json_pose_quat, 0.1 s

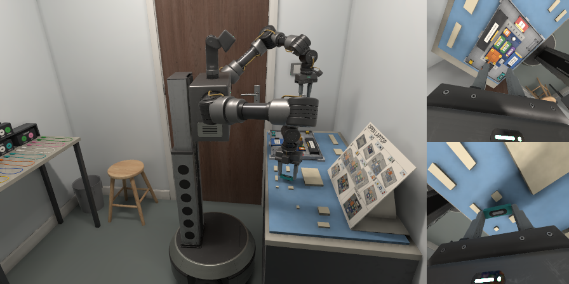R 403 -236 853, 1 0 -100, 87 -49 0, 59. L 537 160 1123, 0 1 -100, -93 -37 -1, 38. Base. Camera 191 -1345 1509, -10 91 -40, 99 9 -4
{"right": {"position": [0.403, -0.236, 0.853], "rotation": [0.001, 0.862, 0.507, 0.003], "gripper": 0.059}, "left": {"position": [0.537, 0.160, 1.123], "rotation": [0.003, -0.826, 0.563, 0.000], "gripper": 0.038}, "base": [0.000, 0.000, 0.000]}

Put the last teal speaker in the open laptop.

{"right": {"position": [0.401, -0.219, 0.879], "rotation": [0.000, 0.830, 0.558, 0.003], "gripper": 0.054}}
